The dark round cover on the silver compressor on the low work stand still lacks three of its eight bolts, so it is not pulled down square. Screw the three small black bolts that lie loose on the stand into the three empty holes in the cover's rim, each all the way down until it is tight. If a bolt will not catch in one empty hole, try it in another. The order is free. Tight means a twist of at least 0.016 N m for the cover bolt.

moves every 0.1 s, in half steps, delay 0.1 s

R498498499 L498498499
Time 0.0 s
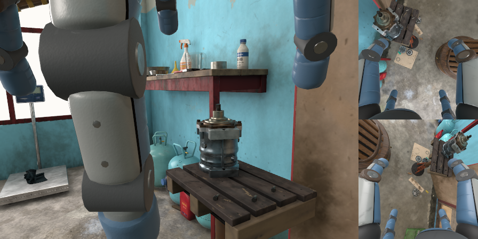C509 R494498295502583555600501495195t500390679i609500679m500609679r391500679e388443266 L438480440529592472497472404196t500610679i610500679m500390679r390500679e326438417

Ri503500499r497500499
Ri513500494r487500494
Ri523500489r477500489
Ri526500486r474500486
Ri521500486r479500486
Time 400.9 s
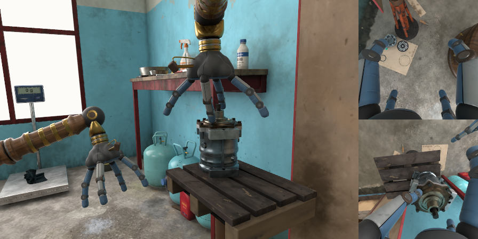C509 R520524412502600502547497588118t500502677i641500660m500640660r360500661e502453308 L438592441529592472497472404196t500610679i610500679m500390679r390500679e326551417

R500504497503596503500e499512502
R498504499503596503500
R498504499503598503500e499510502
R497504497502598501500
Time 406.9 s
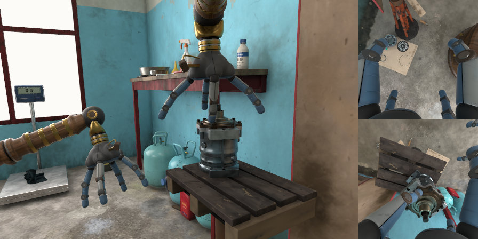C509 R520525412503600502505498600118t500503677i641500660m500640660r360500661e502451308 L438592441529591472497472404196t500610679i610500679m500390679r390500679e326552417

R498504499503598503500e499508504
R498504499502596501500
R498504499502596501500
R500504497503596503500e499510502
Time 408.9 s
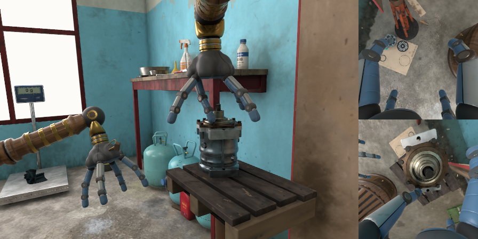C509 R520524412502600502564500423120t500500678i641500660m500640660r360500661e502459308 L438592441529592472497472404196t500610679i610500679m500390679r390500679e326552417

R498496499498408499500e500484503
R498498499498404499500
R500498497498404499500
R498500499500406497500e500494503
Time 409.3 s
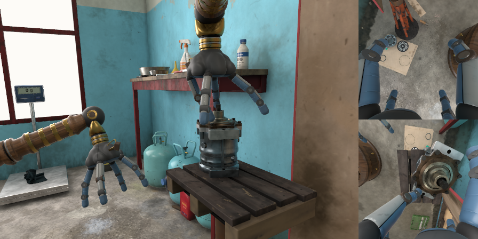C509 R520523412502600502599499483120t500500678i641500660m500640660r360500661e502454308 L438592441529591472497472404196t500610679i610500679m500390679r390500679e326552417

R498500499498406496500
R500498497497404497500
R500496497498404499500e499496504
R498498499498406499500
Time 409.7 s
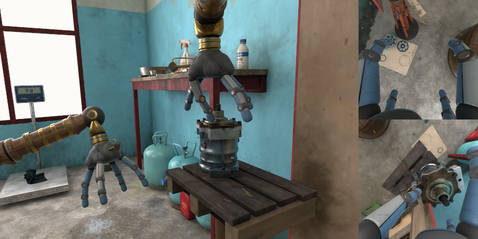C509 R520523412502600501584498554120t500500678i641500660m500640660r360500661e502453308 L438592441529591472497472404196t500610679i610500679m500390679r390500679e326552417

R498498499497406497500e499492502
R498500499497406497500
R500496497498406499500e500494500
R498498499498406499500
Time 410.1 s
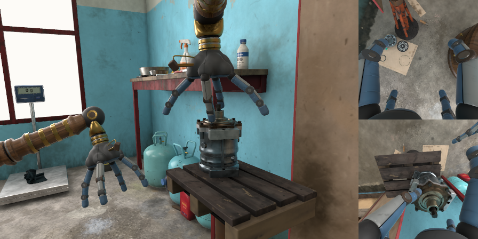C509 R520523412502600501527498596120t500500678i641500660m500640660r360500661e502452308 L438592441529592472497472404196t500610679i610500679m500390679r390500679e326552417

R498498499500406497500e500496500
R498498499500408497500
R500498497497408497500e499496502
R500498497497408497500
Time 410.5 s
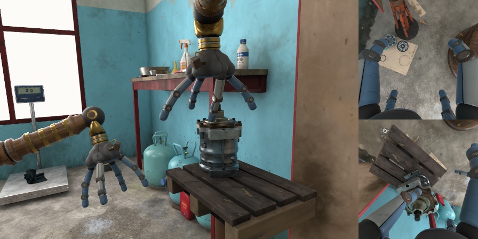C509 R520523412502600502457499590120t500500678i641500660m500640660r360500661e503451307 L438592441529592472497472404196t500610679i610500679m500390679r390500679e326552417

R500498497498410499500e499496507
R500498497498410499500
R498498499500410497500
R498500499500410497500e500498500
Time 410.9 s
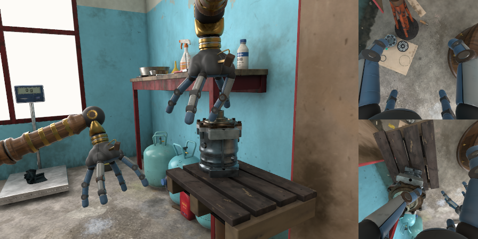C509 R520523412502600502409501541120t500500678i641500660m500640660r360500661e503449308 L438592441529591472497472404196t500610679i610500679m500390679r390500679e326551417

R500498497498408496500
R500498497497408497500
R498498499498410499500e499498504
R498498499498410499500
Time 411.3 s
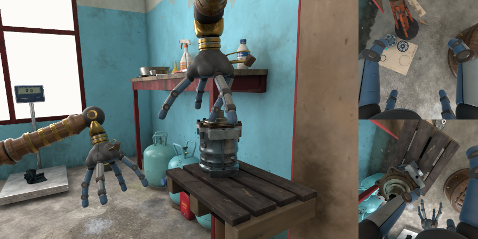C509 R520523412502600502404503472120t500500678i641500660m500640660r360500661e503449307 L438592441529591472497472404196t500610679i610500679m500390679r390500679e326552417

R498498499500418497500
R498508499501452498500
R501510498500494500500e498506506
R500506497500542500500e498500506 Le503500503
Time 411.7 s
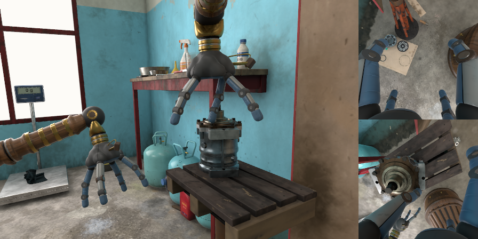C509 R520524412502600503427503431120t500501678i641500660m500640660r360500661e503449307 L438592441529591472497472404196t500610679i610500679m500390679r390500679e326552417

R498504499502578501500
R498504499503592503500e499510504
R500504497503594503500
R497504497502594501500e499506502
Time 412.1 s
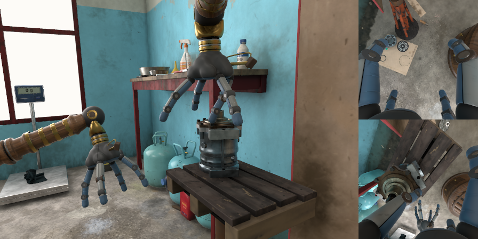C509 R520524412503600503402503481119t500502678i641500660m500640660r360500661e503449307 L438592440529591472497472404196t500610679i610500679m500390679r390500679e326551417

R497504497500594503500
R498502499502592504500e498508506
R500502497503592503500
R498504496502594501500e499504504
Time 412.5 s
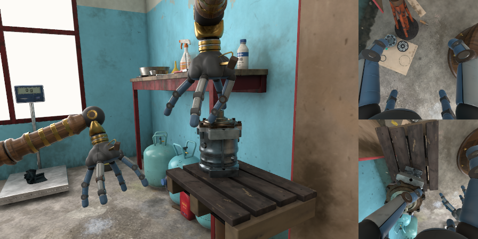C509 R520524412503600502413501549119t500502678i641500660m500640660r360500661e503450308 L438592441529591472497472404196t500610679i610500679m500390679r390500679e326552417

R497504497502594501500
R498502499503594503500
R498502499502594504500e496512507
R500504497502596504500
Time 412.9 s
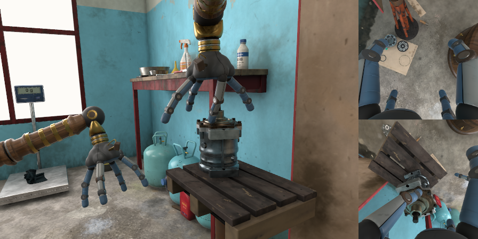C509 R520525412503600502466499594118t500502677i641500660m500640660r360500661e503452307 L438592440529591472497472404196t500610679i610500679m500390679r390500679e326552417

R498504499502596501500e498508506
R498504499502596501500
R498502499502596501500e498510506
R498502499503596503500e499506504
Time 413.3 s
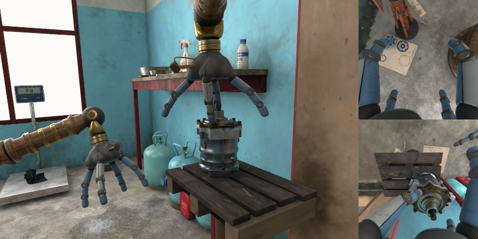C509 R520525412502600501529498596118t500503677i641500660m500640660r360500661e502453308 L438592440529591472497472404196t500610679i610500679m500390679r390500679e326552417

R498502499503596503500
R500502497502596501500e497512503
R500502497502596501500
R498502499503596503500e499508504
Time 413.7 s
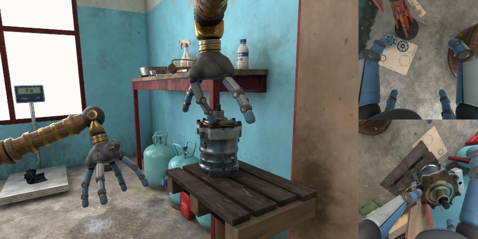C509 R520525412502600501586497551118t500502677i641500660m500640660r360500661e502454308 L438592441529591472497472404196t500610679i610500679m500390679r390500679e326551417

R498502499503596503500
R498502499502594501500
R497502497502594501500e497512503
R497502497502594501500
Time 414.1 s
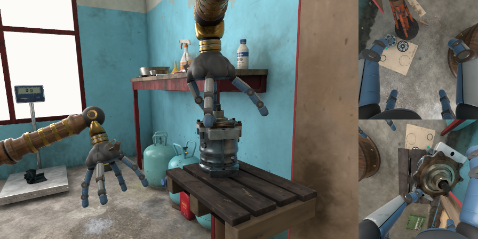C509 R520525412502600502596499472118t500503677i641500660m500640660r360500661e502456308 L438592440529591472497472404196t500610679i610500679m500390679r390500679e326552417

R498502499503592503500e500498500
R498502499503580503500
R500502497502546501500
R498502499500514500500
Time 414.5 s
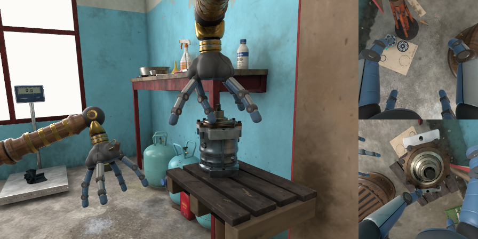C509 R520525412502600502561501421117t500503677i641500660m500640660r360500661e502456308 L438592440529591472497472404196t500610679i610500679m500390679r390500679e326552417

hold
hold
hold
R497494497e500492503
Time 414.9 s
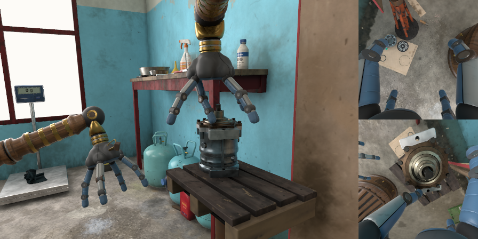C509 R520525412502600502559500419117t500503677i641500660m500640660r360500661e502457308 L438592441529591472497472404196t500610679i610500679m500390679r390500679e326552417

R497488497500494500500
R500488497500460500500
R500494497498422499500e499496504
R498498499500406497500
